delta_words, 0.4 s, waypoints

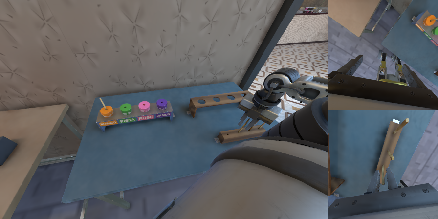R 334 392 293, 0 100 0, 66 0 -75, 19. L -336 142 71, 0 100 0, 82 0 58, 110. Base. Head -35 46. Camera 494, 0 72 70, 100 0 0

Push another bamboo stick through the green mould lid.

R up 8 tipaway 0 close 19 L right 0 B500500500
